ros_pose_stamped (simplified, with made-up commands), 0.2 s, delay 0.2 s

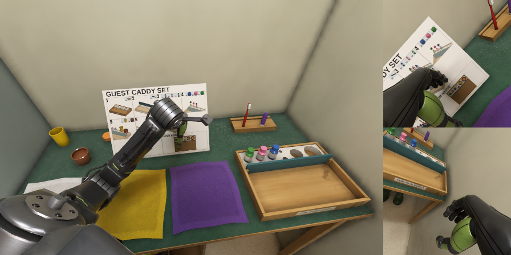R 386 -381 195, -1 -2 -100, 97 24 -1, 42, tips 15 18 124, 21 75 125, 4 75 125, -12 76 122, -28 78 109. L 471 304 157, 4 4 -100, -91 -40 -6, 88, tips 15 5 124, 21 -98 126, 4 -98 125, -13 -99 122, -28 -98 106. Base. Head 30 42. Camera 94 41 611, 64 37 -67, 50 -87 0
right_pose: {position: {x: 0.3858, y: -0.3812, z: 0.1952}, orientation: {x: 0.618, y: 0.786, z: -0.011, w: 0.005}}
right_gripper: {position: 0.0422}
right_thumb: {thumb_x: 0.0152, thumb_y: 0.0181, thumb_z: 0.1242}
right_index: {index_x: 0.0212, index_y: 0.0752, index_z: 0.1253}
right_middle: {middle_x: 0.0041, middle_y: 0.0753, middle_z: 0.1254}
right_ring: {ring_x: -0.0124, ring_y: 0.0759, ring_z: 0.1215}
right_little: {little_x: -0.0276, little_y: 0.0778, little_z: 0.1094}
left_pose: {position: {x: 0.4712, y: 0.3036, z: 0.1568}, orientation: {x: -0.837, y: 0.546, z: -0.006, w: 0.030}}
left_gripper: {position: 0.0878}
left_thumb: {thumb_x: 0.0152, thumb_y: 0.0047, thumb_z: 0.1241}
left_index: {index_x: 0.0213, index_y: -0.0979, index_z: 0.1257}
left_middle: {middle_x: 0.0036, middle_y: -0.0983, middle_z: 0.1253}
left_ring: {ring_x: -0.0125, ring_y: -0.0990, ring_z: 0.1218}
left_little: {little_x: -0.0279, little_y: -0.0983, little_z: 0.1055}
base: {forward: 0.0000, left: 0.0000, turn_left: 0.000}
head: {pan: 0.525, tilt: 0.734}

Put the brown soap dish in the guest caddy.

right_pose: {position: {x: 0.3859, y: -0.3809, z: 0.1954}, orientation: {x: 0.618, y: 0.786, z: -0.011, w: 0.005}}
right_gripper: {position: 0.0423}
right_thumb: {thumb_x: 0.0154, thumb_y: 0.0175, thumb_z: 0.1242}
right_index: {index_x: 0.0212, index_y: 0.0752, index_z: 0.1252}
right_middle: {middle_x: 0.0041, middle_y: 0.0758, middle_z: 0.1254}
right_ring: {ring_x: -0.0123, ring_y: 0.0757, ring_z: 0.1215}
right_little: {little_x: -0.0277, little_y: 0.0784, little_z: 0.1094}
left_pose: {position: {x: 0.4110, y: 0.3908, z: 0.1574}, orientation: {x: -0.861, y: 0.508, z: -0.006, w: 0.020}}
left_gripper: {position: 0.0875}
left_thumb: {thumb_x: 0.0153, thumb_y: 0.0043, thumb_z: 0.1241}
left_index: {index_x: 0.0213, index_y: -0.0981, index_z: 0.1257}
left_middle: {middle_x: 0.0036, middle_y: -0.0985, middle_z: 0.1253}
left_ring: {ring_x: -0.0125, ring_y: -0.0993, ring_z: 0.1217}
left_little: {little_x: -0.0280, little_y: -0.0993, little_z: 0.1050}
base: {forward: -0.0001, left: 0.0000, turn_left: 0.000}
head: {pan: 0.524, tilt: 0.734}
